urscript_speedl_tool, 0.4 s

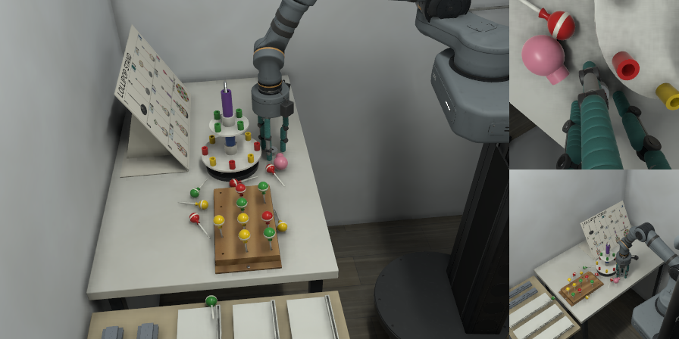R 11 890 1184, 0 100 0, -97 0 -25, 49. Base. Camera 906, -3 63 78, 100 4 0

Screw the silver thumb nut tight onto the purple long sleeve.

speedl(in_tool([0.000, 0.000, 0.001, 0.00, 0.00, 0.00]), a=5)
rq_move(212)
set_base([0.000, 0.000, 0.000])
